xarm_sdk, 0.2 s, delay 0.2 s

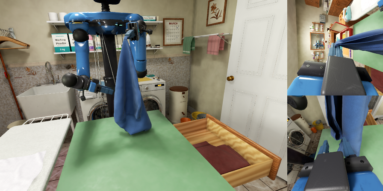R 526 -69 452, -12 90 -41, 99 13 1, 46. L 568 58 753, 78 -54 -30, -25 17 -95, 4. Base. Camera 1389 -111 697, -91 27 -32, 29 95 -4
right.set_servo_cartesian([525.8, -69.1, 452.1, 179.2, -65.7, 98.3])
right.set_gripper_position(420)
left.set_servo_cartesian([568.1, 58.4, 753.2, -107.7, 0.0, -124.5])
left.set_gripper_position(35)
base.move(0.0, 0.0, 0.0)

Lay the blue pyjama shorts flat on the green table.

right.set_servo_cartesian([523.3, -38.3, 443.6, 179.4, -63.3, 100.7])
left.set_servo_cartesian([567.8, 58.3, 753.8, -107.6, -0.1, -124.5])
left.set_gripper_position(56)
base.move(-0.1, 0.0, 0.0)
